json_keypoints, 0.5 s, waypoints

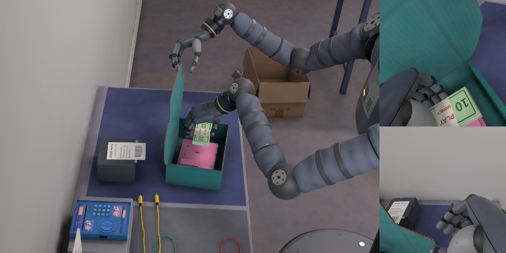R 648 -230 225, 2 70 -71, 100 -4 0, 25, tips 15 27 124, 21 66 125, 4 66 125, -12 67 122, -27 69 109. L 572 -76 99, 2 -7 -100, -100 3 -2, 44, tips 14 -12 124, 20 -71 125, 4 -72 126, -12 -72 122, -28 -83 110. Base. Camera 519 1294 1249, 5 -77 -64, -99 -11 5
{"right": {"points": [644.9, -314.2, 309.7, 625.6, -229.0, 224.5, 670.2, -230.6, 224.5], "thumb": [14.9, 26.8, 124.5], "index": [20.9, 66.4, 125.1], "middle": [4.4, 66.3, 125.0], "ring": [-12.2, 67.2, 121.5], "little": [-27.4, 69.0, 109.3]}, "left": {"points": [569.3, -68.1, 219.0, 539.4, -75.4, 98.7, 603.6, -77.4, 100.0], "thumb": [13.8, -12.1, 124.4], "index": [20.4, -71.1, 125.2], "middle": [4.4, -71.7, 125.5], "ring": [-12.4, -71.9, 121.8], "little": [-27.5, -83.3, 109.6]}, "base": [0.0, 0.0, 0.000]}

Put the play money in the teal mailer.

{"right": {"points": [644.7, -314.3, 310.0, 625.6, -229.1, 224.8, 669.9, -230.6, 224.8], "thumb": [15.3, 26.7, 124.0], "index": [20.9, 66.6, 125.2], "middle": [4.4, 66.5, 125.1], "ring": [-12.2, 67.2, 121.6], "little": [-27.3, 69.3, 109.2]}, "left": {"points": [575.8, -65.3, 166.5, 553.3, -72.9, 46.3, 602.7, -74.5, 47.4], "thumb": [13.2, -31.6, 122.4], "index": [20.6, -61.0, 123.2], "middle": [4.6, -65.6, 124.5], "ring": [-12.7, -69.0, 120.7], "little": [-27.6, -84.3, 109.6]}, "base": [0.1, 0.0, 0.000]}
